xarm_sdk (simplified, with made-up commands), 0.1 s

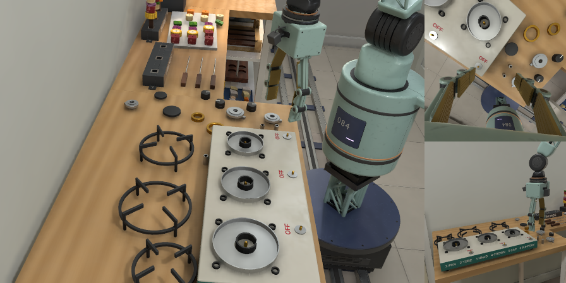R 541 30 131, 0 0 -100, -21 -98 0, 107. Base. Camera 1355 717 743, -52 -62 -59, -80 60 7
arm.set_servo_cartesian([541.4, 29.8, 131.2, 179.9, -0.3, -12.1])
arm.set_gripper_position(517)
base.move(0.0, 0.0, 0.0)

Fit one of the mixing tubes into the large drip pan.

arm.set_servo_cartesian([542.0, 30.0, 131.0, 180.2, -0.2, -12.2])
arm.set_gripper_position(516)
base.move(-17.7, -20.7, 2.0)
